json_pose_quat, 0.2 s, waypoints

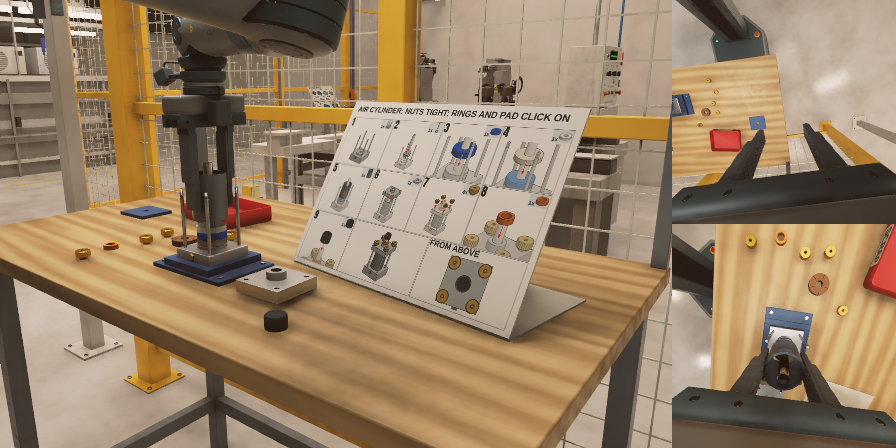R 485 -229 955, -1 0 -100, 100 0 -1, 55. L 560 383 1296, -1 0 -100, -1 100 0, 70. Base. Camera -100 -953 1140, 76 60 -24, 62 -79 -1
{"right": {"position": [0.485, -0.229, 0.955], "rotation": [0.003, -0.706, -0.708, 0.005], "gripper": 0.055}, "left": {"position": [0.560, 0.383, 1.296], "rotation": [0.003, 0.004, -1.000, 0.002], "gripper": 0.070}, "base": [0.000, 0.000, 0.000]}

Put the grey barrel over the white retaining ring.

{"right": {"position": [0.492, -0.228, 0.949], "rotation": [0.038, -0.705, -0.707, 0.036], "gripper": 0.045}}
